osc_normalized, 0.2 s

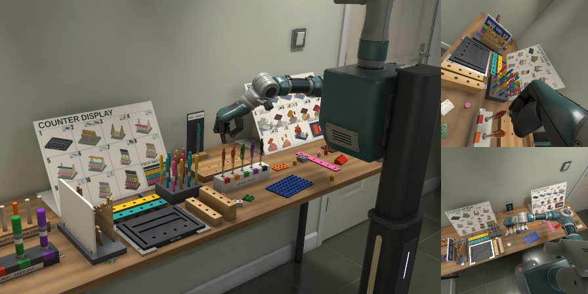R 488 117 184, 15 7 -99, 41 91 13, 0, tips 24 47 82, 17 49 125, 6 44 78, -10 40 71, -22 38 64. Base. Camera -709 1152 785, 71 -60 -37, -64 -77 4

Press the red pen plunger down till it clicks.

[0.000, 0.000, 0.000, 0.028, 0.009, 0.014, 1.00, -0.002, 0.002, -0.012, 0.000, 0.000, 0.000, 0.001, 0.006, -0.011, -0.001, 0.002, -0.027, -0.001, 0.007, -0.021, 0.000, 0.000, 0.000]
